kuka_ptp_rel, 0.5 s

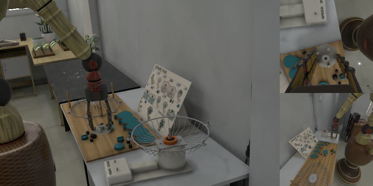R joints 5 -3 33 119 1 31 94, 421 -32 885, 0 0 -100, -99 17 0, 60. Torso joints 168. Base. Camera 207 -1337 1476, 28 90 -33, 94 -32 -8

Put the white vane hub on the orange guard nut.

PTP_REL {A1 8.49, A2 6.74, A3 -7.10, A4 -13.66, A5 0.63, A6 13.95, A7 -10.05}
GRIP(51.6)
